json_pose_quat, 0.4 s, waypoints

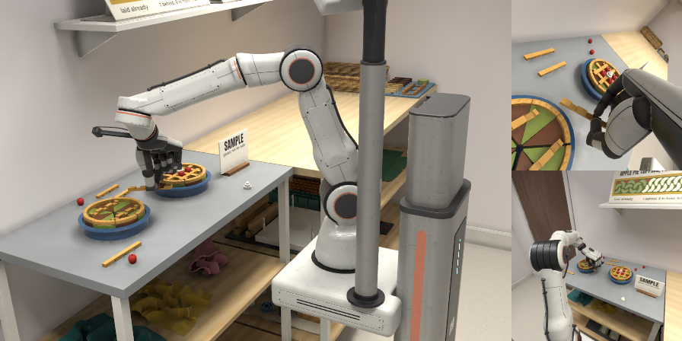R 563 141 938, -1 -2 -100, 34 -94 1, 0, tips 24 52 155, 26 79 157, 9 64 90, -14 60 80, -31 59 73. Base. Camera -468 1327 1564, 48 -80 -35, -86 -50 -4
{"arm": {"position": [0.563, 0.141, 0.938], "rotation": [0.008, 0.985, 0.174, -0.008], "gripper": 0.000, "thumb": [0.024, 0.052, 0.155], "index": [0.026, 0.079, 0.157], "middle": [0.009, 0.064, 0.090], "ring": [-0.014, 0.060, 0.080], "little": [-0.031, 0.059, 0.073]}, "base": [0.000, 0.000, 0.000]}

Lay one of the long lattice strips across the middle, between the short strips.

{"arm": {"position": [0.577, 0.167, 0.945], "rotation": [0.009, 0.946, 0.325, 0.000], "thumb": [0.025, 0.059, 0.151], "index": [0.027, 0.071, 0.153]}}
